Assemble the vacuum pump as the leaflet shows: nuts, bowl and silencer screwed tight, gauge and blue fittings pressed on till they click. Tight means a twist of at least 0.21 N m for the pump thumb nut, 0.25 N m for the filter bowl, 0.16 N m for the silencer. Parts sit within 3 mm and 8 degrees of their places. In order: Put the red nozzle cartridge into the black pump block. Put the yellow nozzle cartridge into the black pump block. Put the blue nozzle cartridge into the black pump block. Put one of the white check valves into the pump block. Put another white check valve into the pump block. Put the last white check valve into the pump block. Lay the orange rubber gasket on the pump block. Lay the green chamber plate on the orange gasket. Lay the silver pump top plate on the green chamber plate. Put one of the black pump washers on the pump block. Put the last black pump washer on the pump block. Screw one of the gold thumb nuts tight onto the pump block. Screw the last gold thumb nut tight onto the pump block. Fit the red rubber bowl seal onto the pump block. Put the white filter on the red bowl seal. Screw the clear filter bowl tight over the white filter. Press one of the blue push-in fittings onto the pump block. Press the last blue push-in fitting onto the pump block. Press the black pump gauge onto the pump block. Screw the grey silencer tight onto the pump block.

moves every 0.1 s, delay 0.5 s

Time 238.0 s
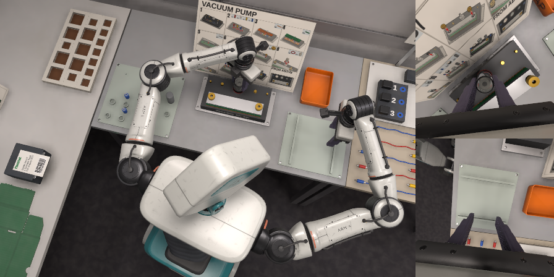C573 R611827358500600500524500597056e627777287 L532839414500600500568500427040e460781394

hold
L500487500e503490499
L500471500e503483497
L499459499500499500500e505479496
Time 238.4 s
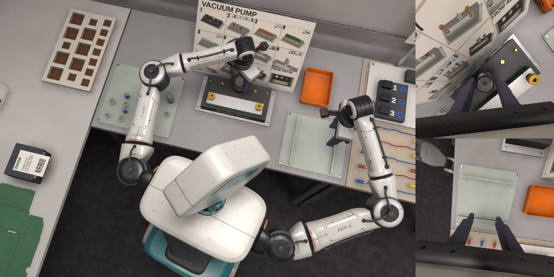C573 R611827358500600500524500597056e627777287 L532839414500600500566500425050e460781394

L494456498500498500483e501479496
L478467496500497500500e482485500
L460483493500496500500e462494504
L451497491500495500500e451502504
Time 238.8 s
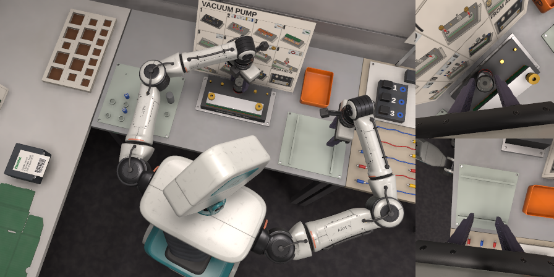C573 R611827358500600500524500597056e627777287 L532837414500600500565500424050e460779394

L449506490499494501500e449507501
L449510490498494501500e451510498
L449511490499494501500e450510494
L449512490499494501500e451509490
